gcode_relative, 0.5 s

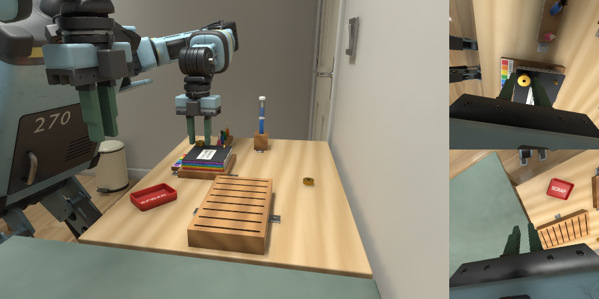R 414 -197 199, 0 1 -100, -2 100 1, 17. L 361 188 64, 0 0 -100, 99 13 0, 33. Base. Camera 755 -526 320, -39 86 -33, 91 40 -2

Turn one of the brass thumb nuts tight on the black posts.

T2 G91 G1 X0.1 Y0.0 Z-0.4 A0.4 B0.3 C56.9 S33.4
